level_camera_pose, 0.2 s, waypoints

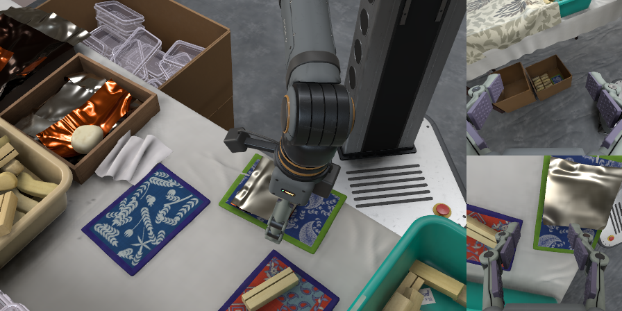R 54 647 389, -10 99 7, 41 -2 91, 66. L 752 534 403, -76 44 -48, -48 12 87, 106. Camera 1443, -2 79 61, 100 3 0
R514662347490599507541498591066 L688634351424544452452512587106

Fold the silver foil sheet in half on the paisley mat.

R513661350494600501522500598066
